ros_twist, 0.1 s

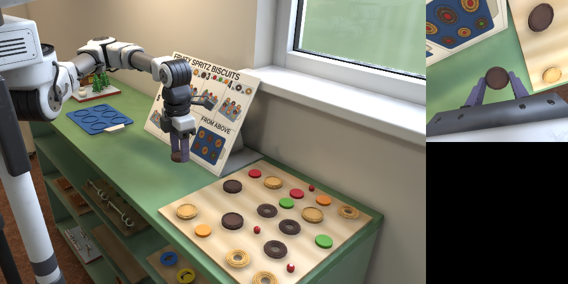R 513 -185 87, 1 -1 -100, -35 -94 0, 50. Camera -80 -787 560, 69 56 -46, 64 -77 0

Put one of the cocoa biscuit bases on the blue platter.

twist: {linear: {x: 0.056, y: 0.231, z: 0.008}, angular: {x: 0.03, y: 0.04, z: 0.34}}
gripper: {position: 0.047}
